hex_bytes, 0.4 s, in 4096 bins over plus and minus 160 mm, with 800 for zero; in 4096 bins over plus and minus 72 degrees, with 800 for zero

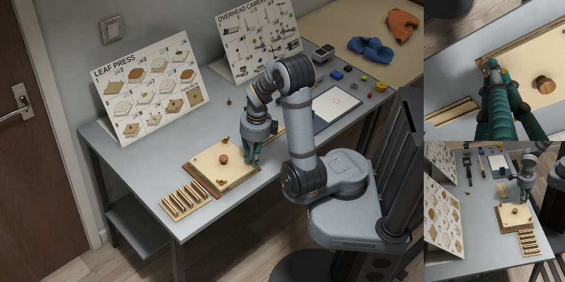R 148 1197 1095, 0 100 0, -56 0 -83, 17. Base. Camera 2057, 1 71 71, 100 -1 0

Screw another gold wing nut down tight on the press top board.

7FB8018027F5807AADA73800800800
